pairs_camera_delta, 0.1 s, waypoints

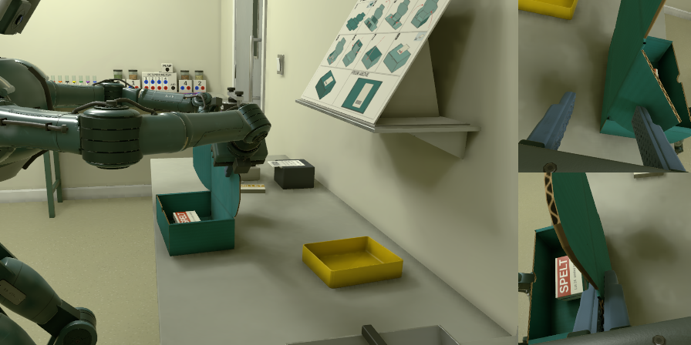R -65 -3 1112, -24 44 87, 95 -6 29, 3. L -122 -46 1335, 22 76 -61, -96 6 -27, 60. Base. Camera 464, 2 -97 -26

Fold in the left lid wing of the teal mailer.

R: position x=+1 y=+0 z=+1 rotation rx=+0.1 ry=+1.3 rz=+0.3 grip=-3 | L: position x=-5 y=+9 z=-34 rotation rx=-0.8 ry=-0.5 rz=+2.3 grip=+1 | base forward=+1 left=+0 turn_left=+0.0
